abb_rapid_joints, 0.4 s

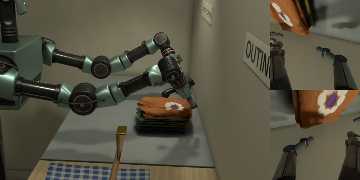R joints 72 -4 45 30 -82 -88, 792 -69 135, 47 54 -70, -25 84 48, 83, tips 0 -11 142, 12 89 139, -12 90 139. L joints 69 5 51 38 -89 -92, 776 161 137, 45 -55 -70, 26 83 -48, 84, tips 0 11 142, 12 -90 138, -12 -90 139. Torso joints 512. Base. Camera 611 -1377 628, -4 94 -33, 100 4 2
T_ROB_R: MoveAbsJ [71.5,-4.2,44.8,29.6,-81.9,-88.0], vmax, fine, tool0;
T_ROB_R: g_MoveTo 83.3;
T_ROB_R: Set_thumb [0.0,-11.0,141.9];
T_ROB_R: Set_index [11.5,89.3,138.8];
T_ROB_R: Set_middle [-11.5,89.5,138.7];
T_ROB_L: MoveAbsJ [68.5,5.5,51.3,37.7,-89.2,-92.2], vmax, fine, tool0;
T_ROB_L: g_MoveTo 83.6;
T_ROB_L: Set_thumb [0.0,10.9,141.7];
T_ROB_L: Set_index [11.5,-89.8,138.5];
T_ROB_L: Set_middle [-11.5,-89.7,138.8];
Set_torso [512.2];
Set_base [0.0,0.0,0.0];

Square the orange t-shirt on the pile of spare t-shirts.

T_ROB_R: MoveAbsJ [67.9,-4.1,53.7,29.3,-86.7,-85.7], vmax, fine, tool0;
T_ROB_R: g_MoveTo 83.4;
T_ROB_R: Set_thumb [0.0,-11.4,141.5];
T_ROB_R: Set_index [11.5,88.5,139.5];
T_ROB_R: Set_middle [-11.5,89.0,139.0];
T_ROB_L: Set_thumb [0.0,10.7,142.2];
T_ROB_L: Set_index [11.5,-89.7,138.6];
T_ROB_L: Set_middle [-11.5,-89.2,138.0];
Set_base [-0.1,0.0,0.0];
